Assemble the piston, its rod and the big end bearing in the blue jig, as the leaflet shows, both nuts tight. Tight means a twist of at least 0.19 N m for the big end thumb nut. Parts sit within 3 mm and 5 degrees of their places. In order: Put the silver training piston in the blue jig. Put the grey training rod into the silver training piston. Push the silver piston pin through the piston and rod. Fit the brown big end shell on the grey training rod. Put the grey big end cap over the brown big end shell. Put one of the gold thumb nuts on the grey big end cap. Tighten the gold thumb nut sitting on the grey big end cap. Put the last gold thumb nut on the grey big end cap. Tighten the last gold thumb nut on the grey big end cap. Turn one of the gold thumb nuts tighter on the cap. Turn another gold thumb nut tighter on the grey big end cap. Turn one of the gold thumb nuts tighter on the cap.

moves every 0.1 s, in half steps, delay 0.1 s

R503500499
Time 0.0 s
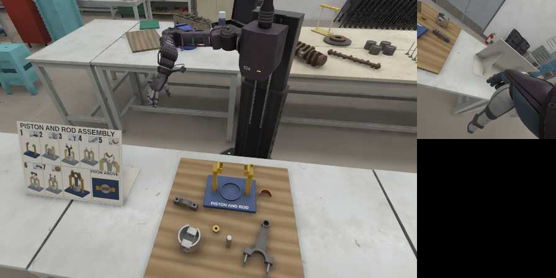C543 R445640474500600500446500416081t513490603i518589604m503590605r489590602l476588586e449601561

R503496499
R503488499e500486500
R503476499e501474503
R502464501e501464503
R502456501e501460503
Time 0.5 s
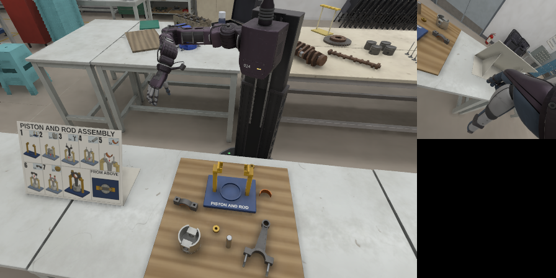C543 R445636474500600500446500416081t513490603i518589604m503590605r489590602l476588586e449598561

R503446499e500454500
R503444499e500452500
R503450499e500452500
R503458499e501458503
R503454499e501456503
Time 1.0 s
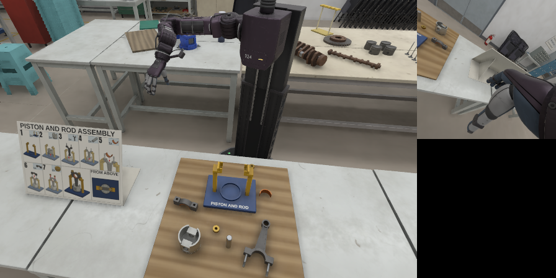C543 R445622474500600500446500416081t513490603i518589604m503590605r489590602l476588586e449584561

R503454499e501454503
R503456499e501454503
R503454499e501454503
R503454499e501454503
R502454501e501454503
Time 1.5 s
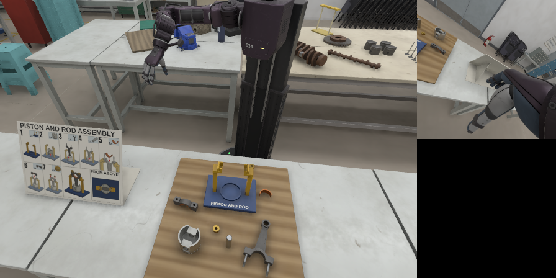C543 R445609474500600500446500416081t513490603i518589604m503590605r489590602l476588586e449572561

R502452501e501454503
R503452499e500452500
R503456499e501454503
R503458499e501456503
R503464499e501458503
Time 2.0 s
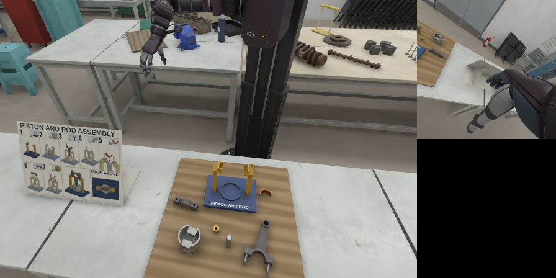C543 R444599474500600500446500416081t513490603i518589604m503590605r489590602l476588586e449562561

R503474499e501464503
R503486499e500478504
Re500494504
hold
hold
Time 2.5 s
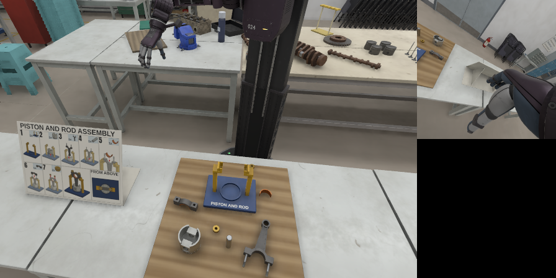C543 R444594474500600500446500416081t513490603i518589604m503590605r489590602l476588586e449555561

hold
hold
B505502502
B513507506
B522512510
B531516515
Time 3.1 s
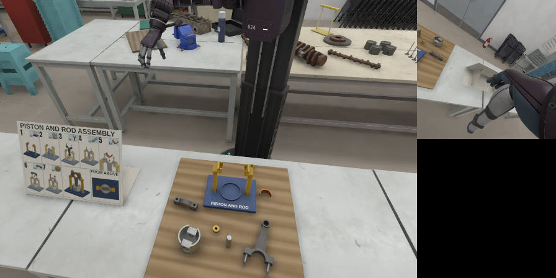C543 R445594472500600499446499416081t513490603i518589604m503590605r489590602l476588586e449555557

B539520519
B545524521
B551527524
B555529526
B557530527
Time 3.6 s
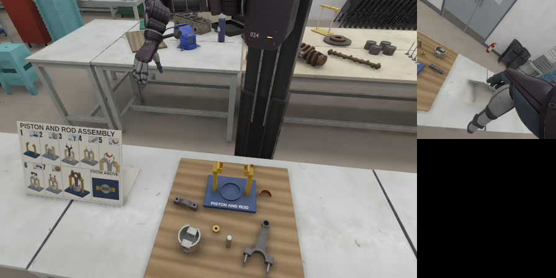C543 R448594438500600500453500412081t513490603i518589604m503590605r489590602l476588586e445555524

B559531528
B560532529
B558531527
B555529526
B551527524
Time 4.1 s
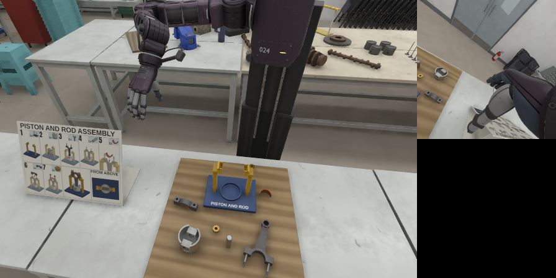C543 R456594389500600500462500407081t513490603i518589604m503590605r489590602l476588586e445555475

B546524522
B538520518
B531516515
B522511511
B514507507
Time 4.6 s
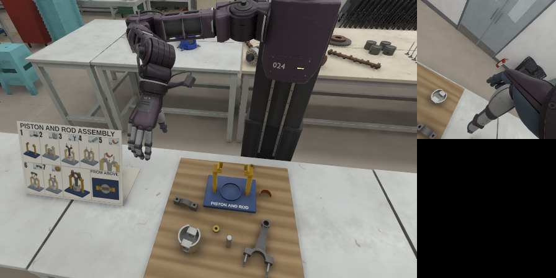C543 R466594354500600500469500405081t513490603i518589604m503590605r489590602l476588586e448555440

hold
hold
R503502503t500501500i500499500m500499500r500499500l500499500 B500500500
R509528495t500504501i500498501r500498500l500499501
R516560483t500510503i500495502m500497501
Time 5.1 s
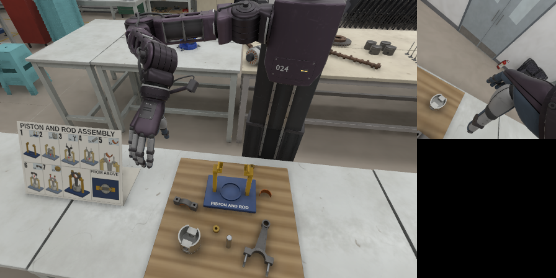C543 R468595350500600499470499404081t513490603i518588605m503589605r489589602l477587586e449556434

R523586478501500503500t500500501i500499500m500499500l500499501
R525602478l500499500
R527614479500502504500i500503499
R526618481501504507500
R527620479502504510500
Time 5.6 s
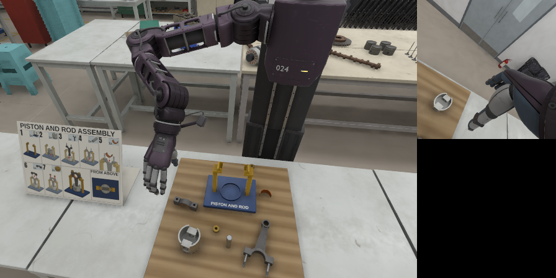C543 R473618344498600501470500405081t513492604i518584606m503588605r490588602l477585588e451565427

R528618477502504510500e530564452
R529618476504504511500e536562450
R528616477504502511500e543566453
R526610481502502510500e547564460
R523600484502502510500
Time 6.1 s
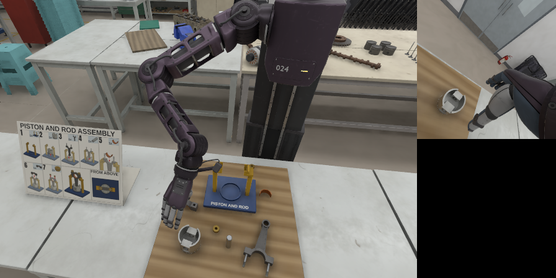C543 R479650339490599504467501406081t513491604i518586605m503588605r490588602l477583588e460582414

R517580486500502509500
R513558490501502507500
R506528496
hold
hold
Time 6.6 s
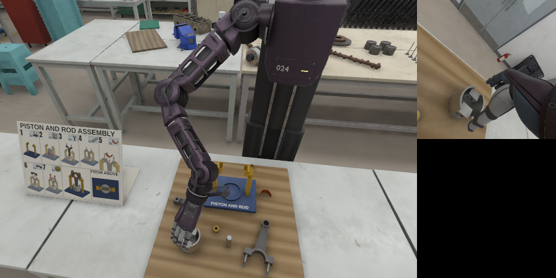C543 R483669335484598506465500406081t513491604i518586605m503588605r490588602l477583588e470593408

hold
hold
hold
R504498500
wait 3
R500512500t500505501i500501500m500499500r500498500l499501499
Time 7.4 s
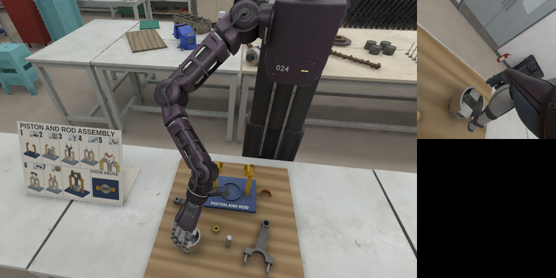C543 R483669335484598506465500406081t513491604i518586605m503588605r490588602l477583588e470594408

R500526500t500510502i500498500m500498500
R500532500t500504501i500499500m500499500
R500530500t500497500m500498500
R502528501500502500500t500495499
R501526503
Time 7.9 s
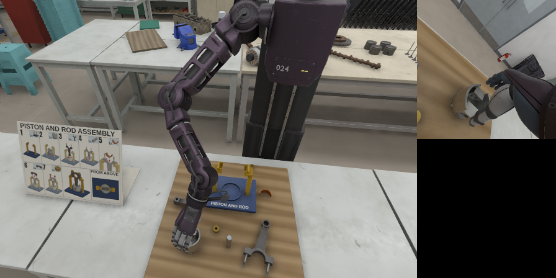C543 R483675335484598506465500406077t513496605i518585605m503586605r490586602l477582589e472597407

R502526501
R502522501
R502514501
hold
hold
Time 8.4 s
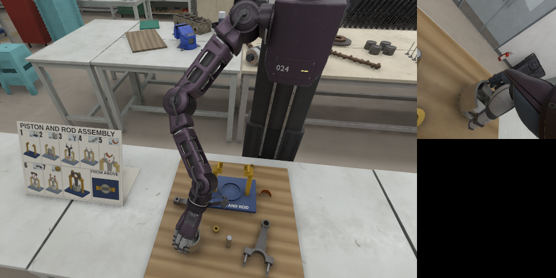C543 R483681335484598506465500406079t513493604i518585605m503585605r490586602l477582589e476600406

Rt500506500i500494500m500494500r500494500l500495502
Rt500506501i500497501m500499500l500498501
Rt500516502i500492501m500496500r500494500
Rt500503500i500497500m500495500r500495500l500499500
Rt500498499i500499499m500495500r500495500l500498501
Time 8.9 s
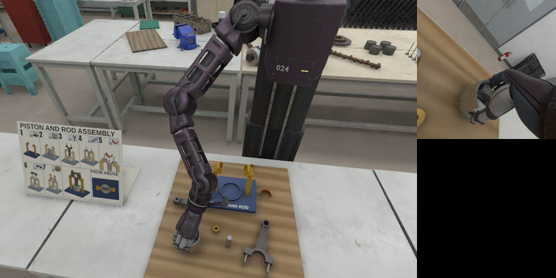C543 R483681335484598506465500406065t513503606i518578606m503582605r490579602l477579590e476600406

Rt500493499i500505499m500495500
Rt500506500i500498500m500498500
Rt501523500i500489501m500494500
Rt502538495i499480500m500491499
Rt502535495i499482500m500489499
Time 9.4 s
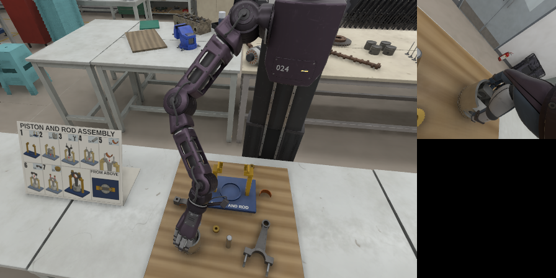C543 R483681335484598506465500406060t513505605i518577606m503578605r490575602l477577591e476600406

R503496499t502535493i500480499m500486498r500497500l500498501
R503488499i500479499
R502478501t501534493r500494500e485486500
R502472501l500499500
R502470501
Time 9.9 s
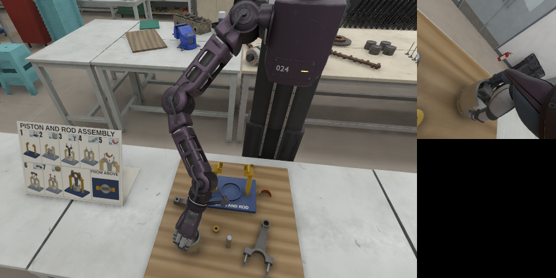C543 R483678335484598506465500406059t514506605i518577606m503577605r489574602l477574592e474598406

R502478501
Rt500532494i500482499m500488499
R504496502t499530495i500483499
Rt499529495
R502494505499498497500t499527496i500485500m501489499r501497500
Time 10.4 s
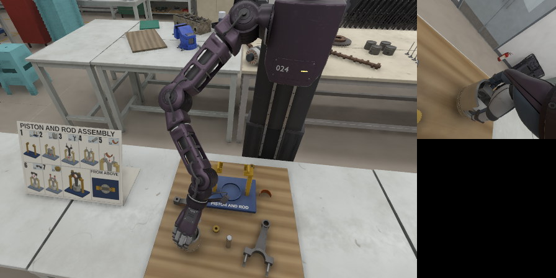C543 R483676335484598506465500406059t513505605i518576606m503577605r489573602l477574592e473597407

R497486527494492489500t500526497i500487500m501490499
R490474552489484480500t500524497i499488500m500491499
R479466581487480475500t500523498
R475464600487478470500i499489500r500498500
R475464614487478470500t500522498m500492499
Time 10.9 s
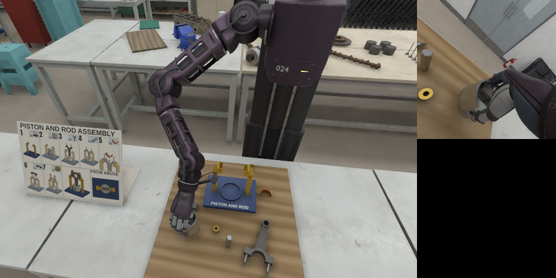C543 R480671348499600498476498403060t513504605i517576606m503577605r490573602l477574592e463591419

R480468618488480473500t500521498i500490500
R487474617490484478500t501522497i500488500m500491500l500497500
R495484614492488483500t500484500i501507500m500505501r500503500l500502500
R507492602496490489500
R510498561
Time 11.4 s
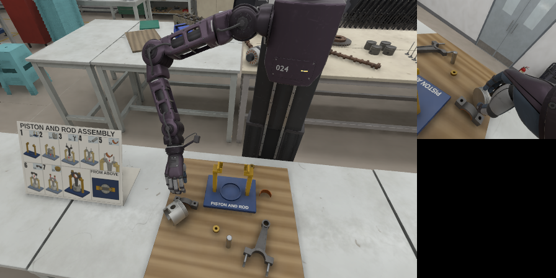C543 R476664380520597490491492401048t513512604i518571606m504573605r490574602l477576591e455576452

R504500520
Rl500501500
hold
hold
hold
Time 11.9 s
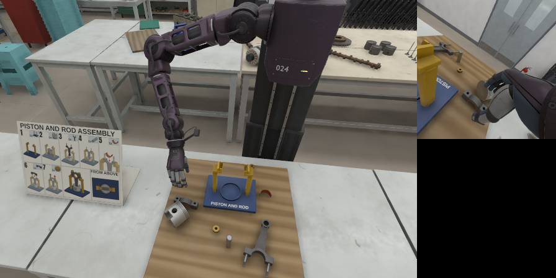C543 R477664383521597490491492401057t513504604i518574606m504575605r490575602l477576591e455575454

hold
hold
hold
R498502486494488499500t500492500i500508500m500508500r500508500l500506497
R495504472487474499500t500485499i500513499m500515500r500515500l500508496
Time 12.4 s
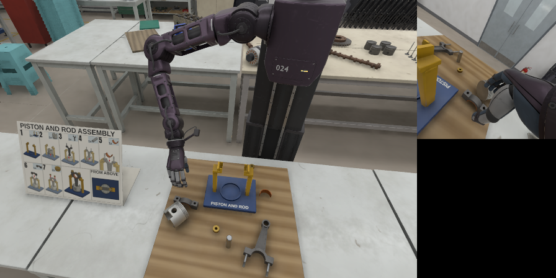C543 R476664382521597489495490401061t513503604i518576606m504577605r490577602l477578591e456576454

R492508459487462501500l500509496
R489508451489454504500i500507499
R489510442499448508500i500504499e496516430
R489512440509448515500l500502499e498512416
R489514440516450523500
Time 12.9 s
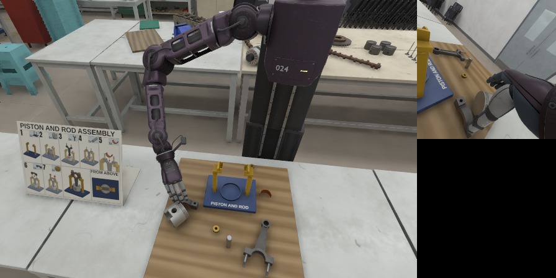C543 R474667369521598494537487408081t512489603i518589604m504590605r489590602l477587586e456581439

R491512441521454527500
R491514446522460530500
R493514453518466528500
R494512464514474522500
R497510477511480516500
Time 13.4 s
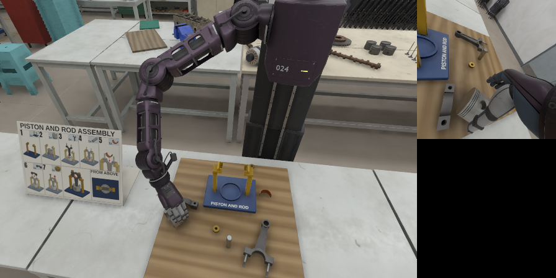C543 R471671357498599514565512425081t512489603i518589604m504590605r489590602l477588586e458581418

R500504489505488509500
hold
hold
hold
hold
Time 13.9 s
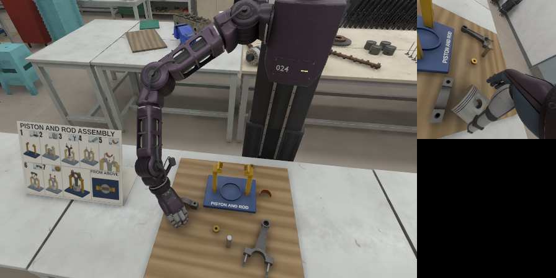C543 R470672355491598517569518430081t512489603i518589604m504590605r489590602l477588586e460582412

hold
R504500502
hold
hold
R502500501
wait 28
R504500502
R503512503499504502500
R501526507497506503500
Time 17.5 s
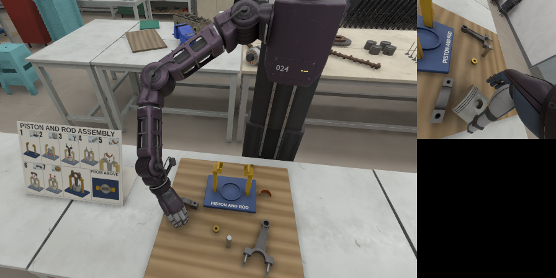C543 R470673355491598517569518430081t512489603i518589604m504590605r489590602l477588586e461583412

R500530509497504503500
R501528507
R500526504
R500526504
R500524504
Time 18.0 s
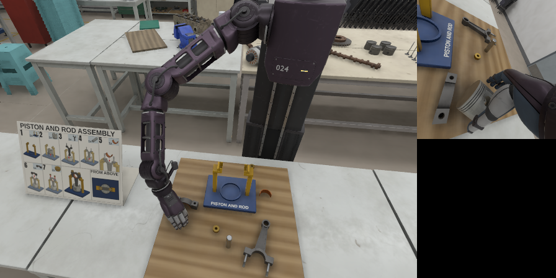C543 R469680357490598515567518428081t512489603i518589604m504590605r489590602l477588586e463587412

R500522504
R501512503
hold
R502498501499502502500
Rt500509501i500493501m500494500r500494500l500496502
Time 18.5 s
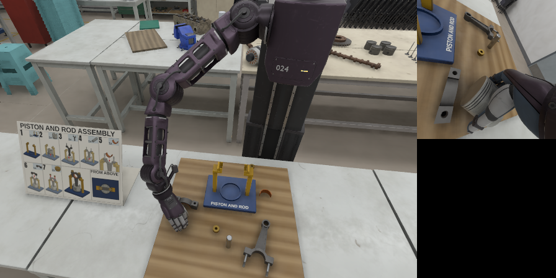C543 R469685358490598515567518428081t512489603i518589604m504590605r489590602l477588586e466591412

Ri500492501m500488500r500488500l500491505
Rt500508501i500493501m500488500r500489500
Rt500506500i500494500m500495500r500496500l500494503
Rt500507501i500496501r500496500l500496502
Rt501523500i499490501m500496500
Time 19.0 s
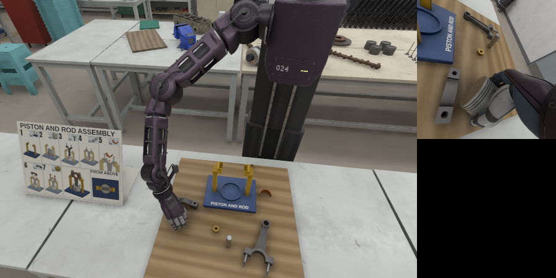C543 R469685358490598515566518427069t513498604i518580605m503579605r489579602l477579590e465590412

Rt502535497i499484501m500491500r500496500
R502490501t501535496i499483500r500495500
R502480501t501533496i500482500m500490499l500499500
R503472499t500531496
R504470500i500483500
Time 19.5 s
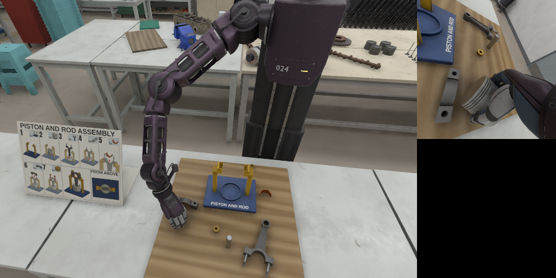C543 R469683358490598515566518427065t514502605i517579606m503579605r489579602l477577591e464589412

R503476499t499529497i500484500
R504488502t499528498i500485501m501491500
Rt499525499i500487501m501492500
Rt499524499
R503496499498498499500t499525498
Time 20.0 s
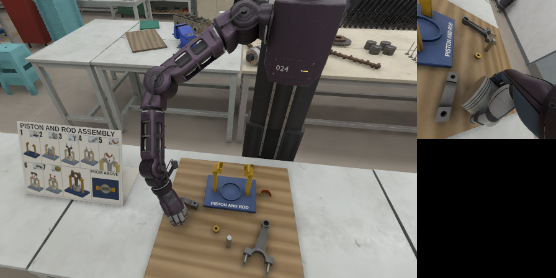C543 R469679358490598515566518427065t513501605i518579606m503579605r489579602l476576591e462586413

R503496497491496505500t499528497i500485500r501495500
R506496496482494512500t499529497
R507498494470490517500
R508498493463486523500t499527498i500486501
R509498491459484528500t499526498
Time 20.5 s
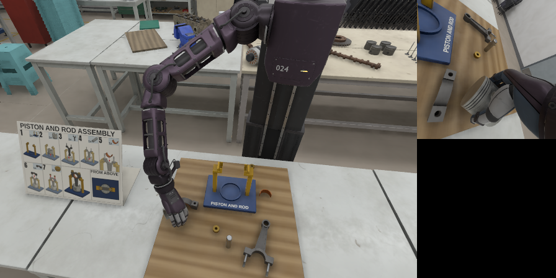C543 R469679356482598501569514429065t513501605i518579606m504579605r490579602l476576591e461585417

R510498487456482529500t499524499i499487501e493492501
R510498487455482528500t499525498e499494488
R508500486454482530500t499526498i499486500
R508500486454482530500t499527498
R508502488455484528500
